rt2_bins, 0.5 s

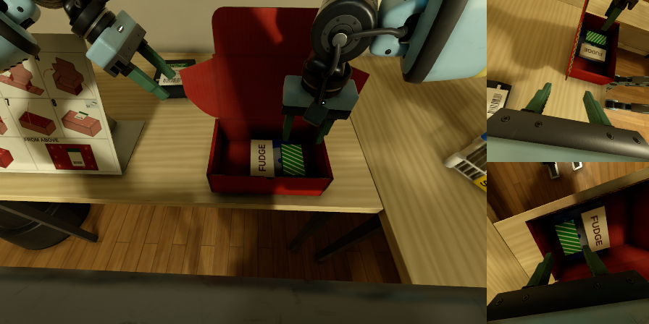R 491 -109 926, 2 0 -100, 8 100 0, 57. L 571 179 988, 3 -58 -81, -100 -5 0, 62. Base. Head 2 56. Camera 204 3 1242, 56 2 -83, 4 -100 0

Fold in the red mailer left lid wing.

0 120 123 212 130 128 10 124 128 126 127 128 128 128 112 128 128 128 128 128
